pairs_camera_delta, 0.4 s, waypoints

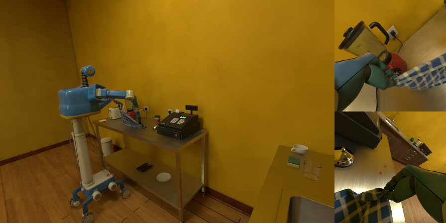R -355 140 2022, 6 97 22, 25 20 -95, 1, tips 10 34 125, 22 48 125, 5 53 126. L -697 -34 2358, 6 97 22, -62 21 -75, 0, tips 14 -36 125, 21 -50 126, 2 -51 126. Base. Camera 656, -6 -97 -22

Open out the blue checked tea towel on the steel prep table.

R: position x=-46 y=+57 z=-15 rotation rx=-0.6 ry=-9.2 rz=-2.0 grip=-1 thumb thumb_x=+8 thumb_y=+32 thumb_z=-13 index index_x=-3 index_y=-17 index_z=-9 middle middle_x=+0 middle_y=-12 middle_z=-6 | L: position x=-70 y=+130 z=-12 rotation rx=+0.0 ry=+0.0 rz=+0.0 thumb thumb_x=+4 thumb_y=-33 thumb_z=-15 index index_x=-2 index_y=+20 index_z=-10 middle middle_x=+2 middle_y=+10 middle_z=-5 | base forward=+0 left=+0 turn_left=+0.0
